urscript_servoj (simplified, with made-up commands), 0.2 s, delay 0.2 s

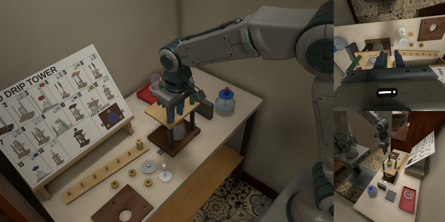R joints -30 15 -23 108 7 54 2, 513 82 251, 8 1 -100, -4 100 0, 28. Torso joints 434. Camera 88 473 844, 54 -46 -70, -69 -72 -7
servoj([-0.5278, 0.2547, -0.4056, 1.8843, 0.1183, 0.9492, 0.0298])
rq_move(189)
set_torso([0.434])

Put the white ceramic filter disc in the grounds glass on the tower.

servoj([-0.6009, 0.4283, -0.3755, 1.9365, 0.2169, 0.7973, 0.0625])
